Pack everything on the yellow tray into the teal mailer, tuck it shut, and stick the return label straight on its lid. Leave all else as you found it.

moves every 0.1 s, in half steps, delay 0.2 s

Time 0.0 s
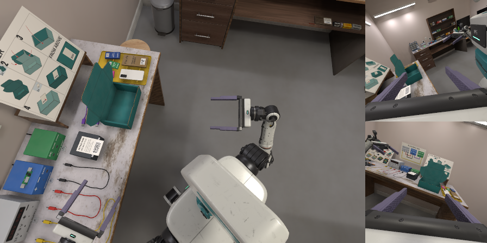C571 R537707334401516507505483598128e614759287 L429693250538523590587523457128e436740164

hold
R500496500 L500496500
R500486500e500486500 L500486500e500486500
R500472500e500470497 L500472500e502472501
R500460500e500460500 L500460500e500460500
R500452500e503456508 L500450500e496452499
R500448500e505454510 L500448500e493450499
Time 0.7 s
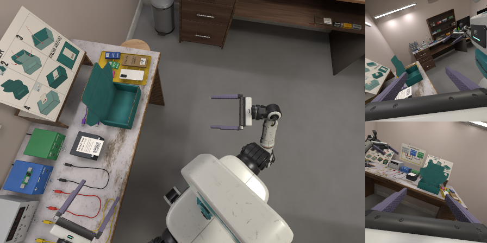C571 R537701334402516507505483598128e614753288 L429687250538523590587523457128e436734164

R500454500e502456504 L500456500e498456499
R500460500e498460499 L500460500e503460500
R500458500e498460499 L500458500e500460500
R500458500e498460499 L500458500e500460500
R500460500e500460500 L500460500e500460500
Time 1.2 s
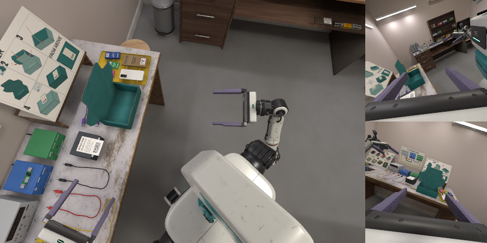C571 R537688334402516507505483598128e615741289 L429674250538523590587523457128e435721164

R500462500e500462497 L500464500e502462501
R500462500e500460497 L500462500e502462501
R500462500e498460496 L500460500e503460500
R500466500e495462493 L500464500e504464501
R500474500e493468486 L500476500e507472501
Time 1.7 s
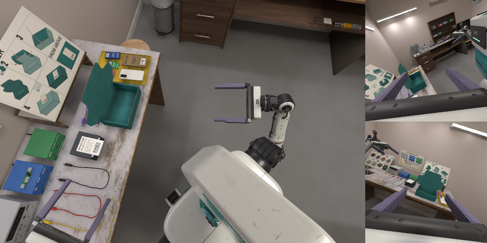C571 R537677334402516507505483598128e614730289 L429663250538523590587523457128e435710164

R500488500e497482492 L500488500
hold
hold
L500498500
hold
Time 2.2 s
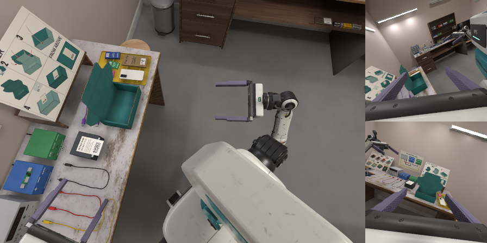C571 R537674334402516507505483598128e614725287 L429660250538523590587523457128e436707164

hold
B500500496
B500500488
B500500477
B500500467
R502500501 L500500503 B500500458
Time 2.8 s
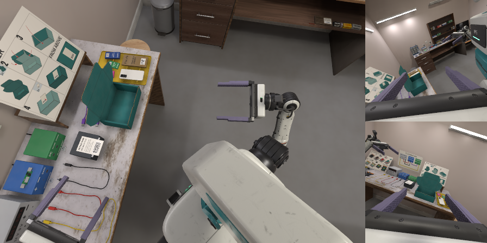C571 R541674334402516511508483598128e616725284 L430660254542523588586523454128e434706168

B500500449
B500500442
R501500498 B500500435
B500500430
L502500501 B500500426
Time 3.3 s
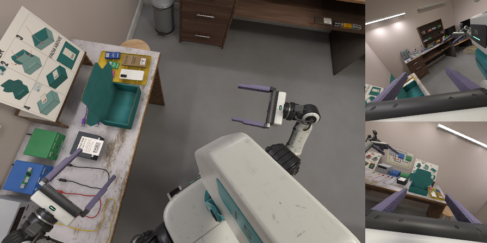C571 R562674331406516531528483595128e625725268 L437660276559523578574523437128e424706191

B500500423
B500500421
B500500422
B500500423
B500500426
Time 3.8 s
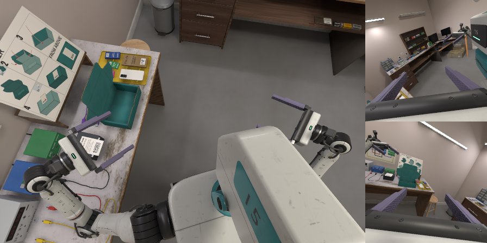C571 R591674320419516557554483582128e633725241 L455660305579523557553523418128e417706226

L500500500500500500500 B500500430
B500500435
L498500499 B500500441
B500500449
B500500458
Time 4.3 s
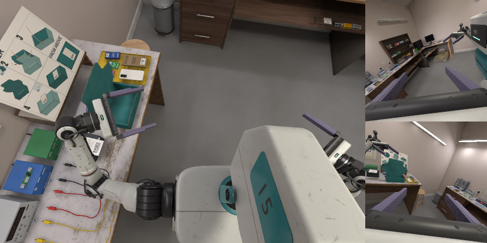C571 R613674304437516576574483565128e632725217 L478660324591523534529523407128e421706258

B500500467
B500500476
R499500502 L498498499 B500500486
B501500495
L497500500 B507500500
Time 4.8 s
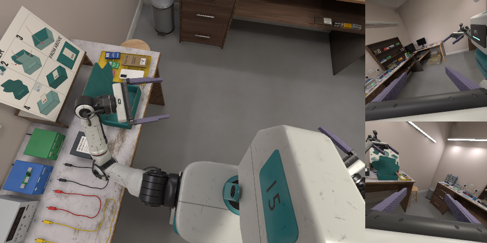C571 R621674295446516583581483556128e630725206 L489660330594523524519523404128e425706272

B516500501
B526500500
B534500499
R500500503 B542500499
B549500499
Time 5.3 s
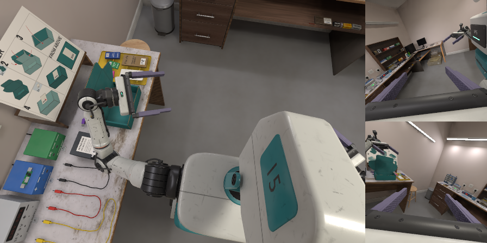C571 R623674305446516583581483556128e632725216 L490659340594523524519523405128e427706282

B555500499
B560500499
B564500500
B567500500
B568500499
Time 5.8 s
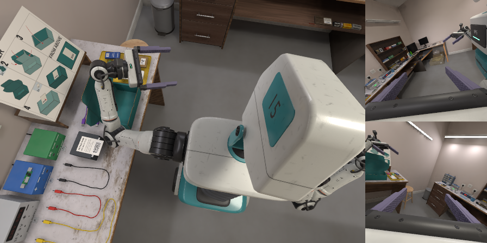C571 R628674336446516583581483556128e638725247 L496659371594523524518523404128e432706313

B567500499
B566500499
B563500499
B559500499
B554500499
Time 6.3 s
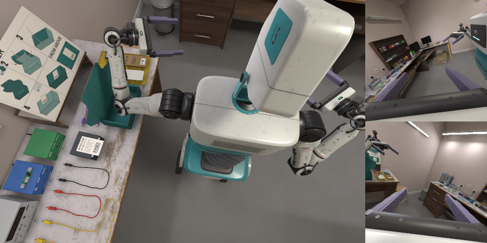C571 R635674372446516583581483556128e644725283 L503660408595523523518523404128e438706350

B549500499
B542500500
B533500500
B524500500
B516500500
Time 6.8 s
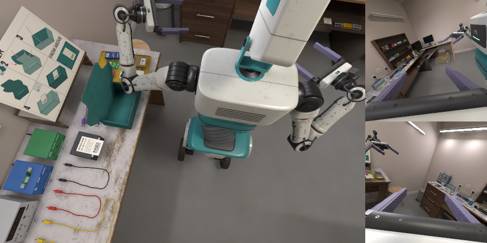C571 R639674397446516583581483556128e648725308 L508660433595523523518523404128e443706375

hold
B501500503
B499500508
B500500516
B500500523
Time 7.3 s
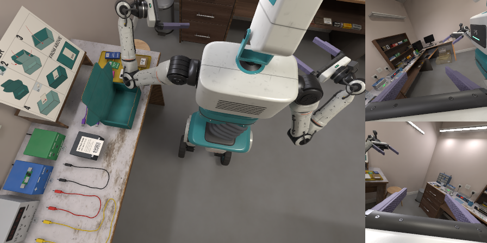C571 R639674401446516582581483557128e649725312 L507659436594523524519523405128e443706378

R499500502 L498500499 B501500529
B501500535
B500500542
B500500548
B500500554
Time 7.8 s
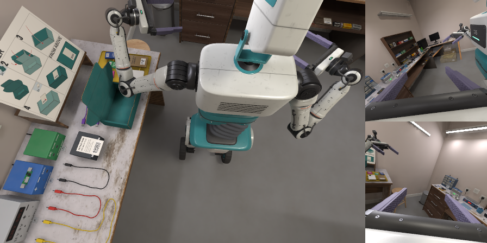C571 R631674411436516575573483566128e651725324 L495660429591523535530523407128e439706363

B500500558
B500500563
B500500567
L498500499500498500500 B500500571
R499500502 B500500575
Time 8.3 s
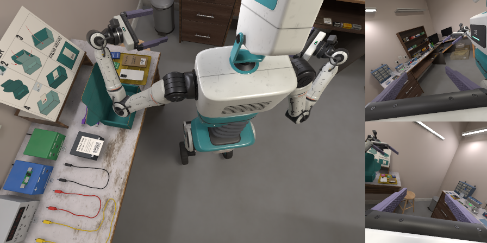C571 R612674426420516558556483581128e652725345 L475659412580523555551523417128e436706335

B500500578
B500500579
B500500581
B500500583
B500500583
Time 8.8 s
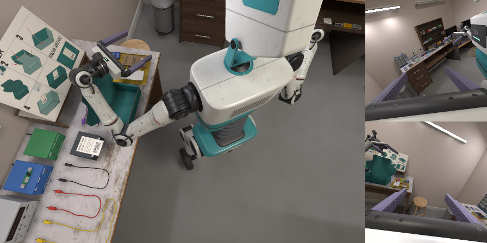C571 R582674437407516532530483594128e645725373 L456659384559523577574523437128e442707299

B500500583
R501500498500500500500 B500500582
B500500581
R500500500 B500500579
B500500577
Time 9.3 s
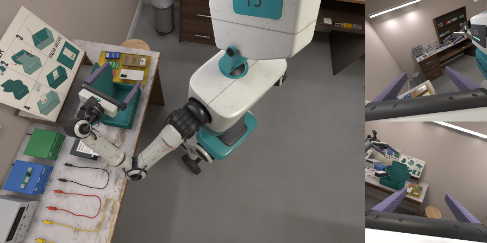C571 R549674440401516501498483599128e629725398 L446659349532523592590523463128e459707264

B500500575
B500500571
B500500567
B500500563
R502500501 B500500558
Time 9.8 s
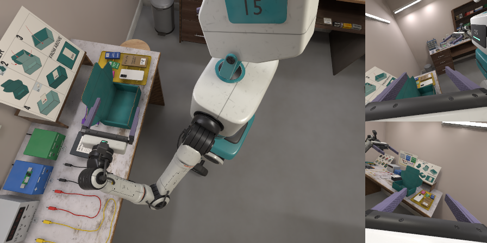C571 R520674433405516473471483594128e609725415 L447659318505523597597523490128e483707239

B500500553
L500500503 B500500548
B500500542
L500500500500502500500 B500500535
L500500500 B500500529
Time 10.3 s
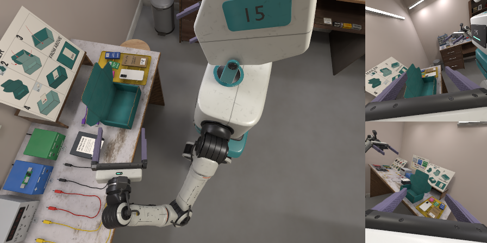C571 R502674424412516455453483587128e592725424 L453660296486523596597523509128e504707226

R502500501 B500500523
B500500516
R502500501 L499500502 B500500508
hold
hold
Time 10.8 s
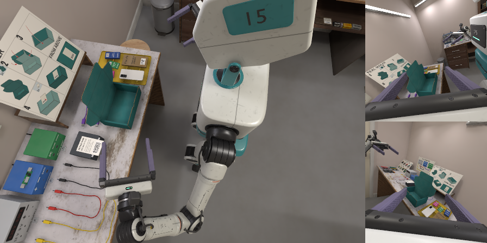C571 R496674419416516449446483583128e585725426 L456660288479523595596523515128e512707223

hold
hold
R462512517500506494500 L476518506494488492500
R425524533500512487500 L451536511487478484500
R411530540500514484500 L444544513486474483500
R409530538500514484500 L446544511486472483500
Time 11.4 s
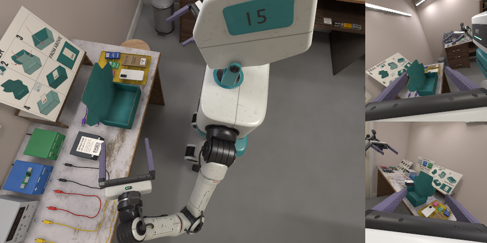C571 R490676422415518451448485584128e583724431 L452662289475527593596520520128e513705221

R410532531500516484500 L450544510484472481500
R411534521500518484500 L453544509484472481500
R423532510500520482500 L458546509486472483500
R439528501500520479500 L462546507486472483500
R456524496501522477500 L468544504486472483500
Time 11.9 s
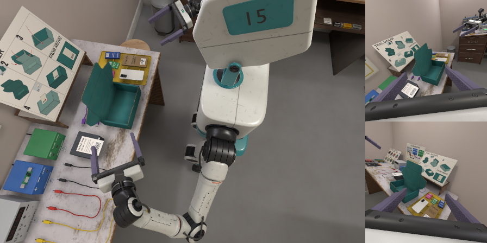C571 R466685429413532463458492591128e575717446 L438674292459545579590507542128e513697215

R467520496501524474500 L473542504486472483500
R474518494501524474500 L478542505486474483500
R477516491501524474500 L482540503486474483500
R478518489500524476500 L487538502484474481500
R479518490500522476500e426456529 L489538501484474481500
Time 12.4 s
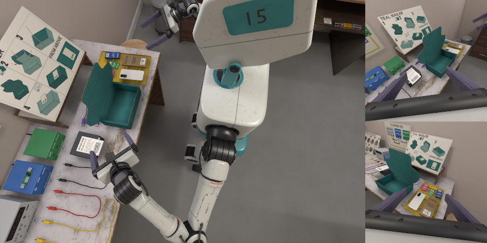C571 R455691428417552481478499597128e563703460 L430687294450562560577500564128e510682209

R481520489498522475500 L491540498486472483500
R480520483499522473500 L493540499486472483500
R481518479501522474500 L497540500486474483500
R481518479500522476500e403480481 L499538502487476484500
R483518477500522476500e412472480 L502524501491486489500
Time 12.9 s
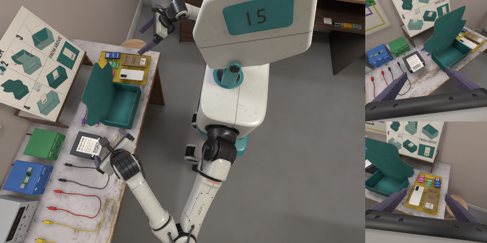C571 R449696424430571499500502600128e538695463 L428697294450578537558499582128e497679214

R484516479500520476500e420470479
R492510485500512484500e452480485 L501500498500500500500
hold
hold
L499500502500500500500
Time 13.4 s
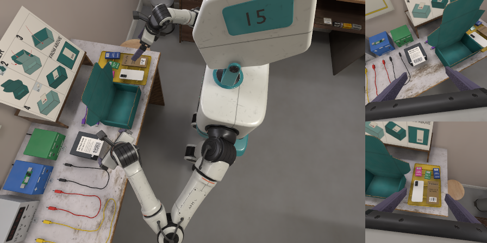C571 R446700419445583510517500598128e522689458 L428702294452583528550500587128e493681217

hold
R497504503500500500460 L500500500
R490530515500498503460e531496519
R481560528502496504460e555498528
R474572536500496506470
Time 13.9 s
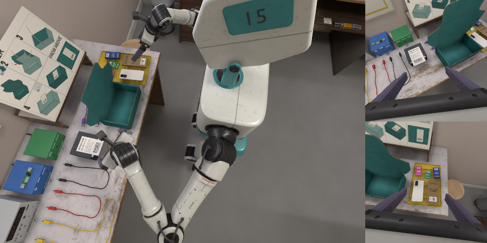C571 R445701420445583509517500599126e525689460 L428702294452583528550500587128e493681217

R473574535500496506500
R476574535500496506500
R476572535500496506500
R476572535500496506500
R477568533500496506500
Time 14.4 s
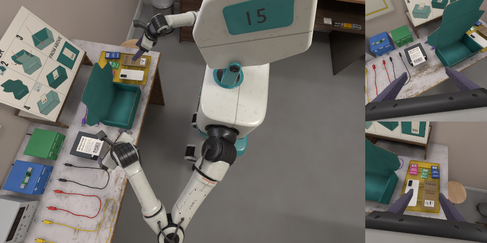C571 R439721430441580508513500599085e538693464 L428702294452583528550500587128e493681217

R486542520
hold
R500500500
hold
R497504500
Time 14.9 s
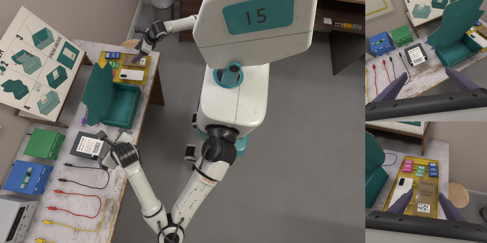C571 R435733435439579507511500599085e542695464 L428702294452583528550500587128e493681217

R486530501
R476556503
R479560503
R486548501
R494528500
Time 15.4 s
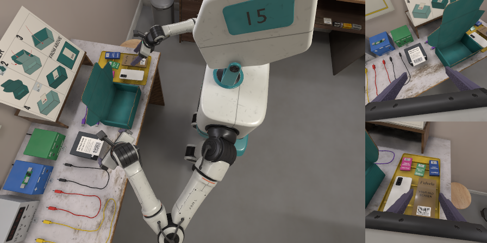C571 R431742435439579507511500599085e540699461 L428702294452583528550500587128e493681217

hold
hold
R500498500500500500460
R500500500500500500460
R500500500500500500460
R500500500500500500460
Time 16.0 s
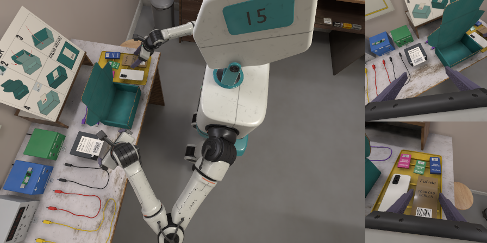C571 R430746436439579507511500599085e540700460 L428702294452583528550500587128e493681217

R500500500500500500490
R500500500500500500490
R500500500500500500490
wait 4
R505462491
R510426482500498500500
R509430471501484498500
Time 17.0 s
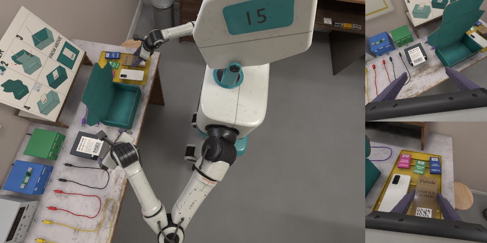C571 R430743435438578507511500599073e540699460 L428702294452583528550500587128e493681217

R505456460501470498500
R502472452500464500500
R501478443497462500500
R501478440498462499500
R501480440500462500500
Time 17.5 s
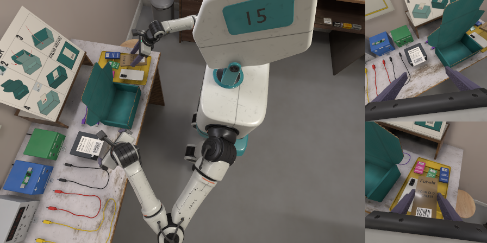C571 R432730423439579491485500599073e538694463 L428702294452583528550500587128e493681217

R499482439500462500500
R498484438500462500500
R497484439500462500500
R495486438499462502500
R492488433497464500500
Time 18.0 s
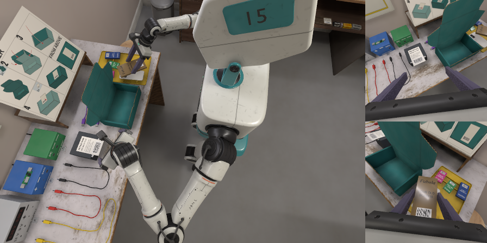C571 R432725406447579470451500587073e531694461 L428702294452583528550500587128e493681217

R490490426498464499500
R485492422500462500500
R481496421502462501500
R479498419500464500500
R478498421499464502500
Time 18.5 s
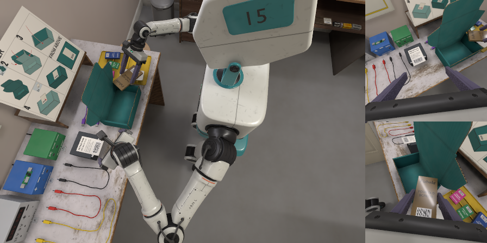C571 R428723386461579453423500564073e517694452 L428702294452583528550500587128e493681217

R477500422499462502500
R477502422500462500500
R478502424500464500500
R480508428502466501500
R486538449502476501500
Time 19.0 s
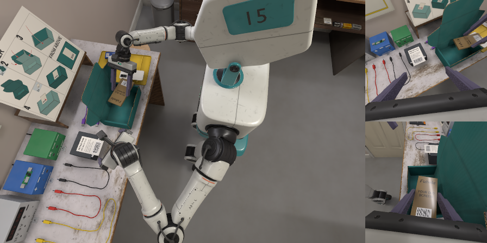C571 R422723364481579441405501532073e500691436 L428702294452583528550500587128e493681217

R489568472499488502500
R493588489
R497592497
R499572502
R500544503
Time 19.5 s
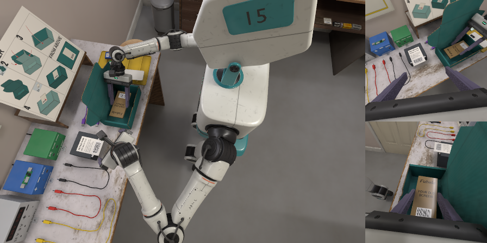C571 R420741356488578439402500520073e497696426 L428702294452583528550500587128e493681217

R502520501
R500506500
hold
hold
R500498500500500500513
hold
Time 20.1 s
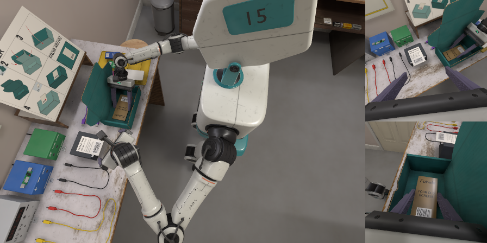C571 R420748356487579439402500521073e498698426 L428702294452583528550500587128e493681217

hold
hold
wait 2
R500494500
R503456505
R507414511500500500491
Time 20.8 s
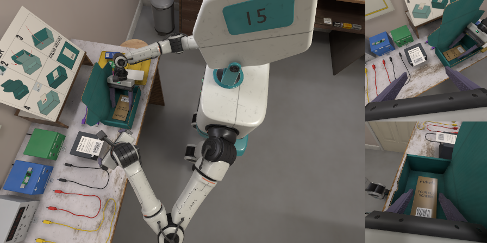C571 R420747356487579439402500521086e498698426 L428702294452583528550500587128e493681217

R512398520e495470527
R514408527501504498500
R513438534500518500500
R512468542499530502500
R512490550497536500500
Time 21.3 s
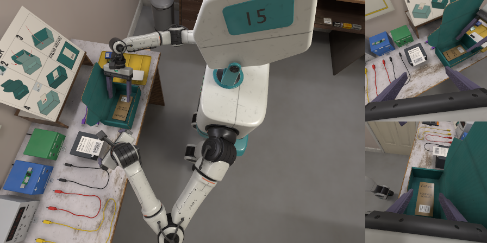C571 R423724362483579441404499527077e499691435 L428702294452583528550500587128e493681217

R513496556497536500500
R514500557499536502500
R514500557499538502500
R514500557499538502500
R514502557499536502500
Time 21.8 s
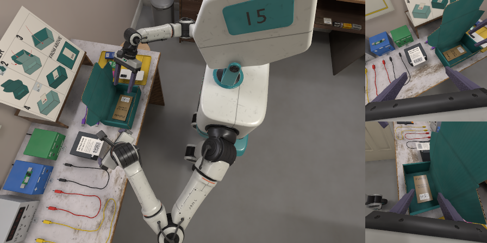C571 R426723378462578450419499559077e513694449 L428702294452583528550500586128e493681217

R513504556499536502500
R511508554499538502500
R510510550497538500500
R508512546499538502500
R506514539500536500500
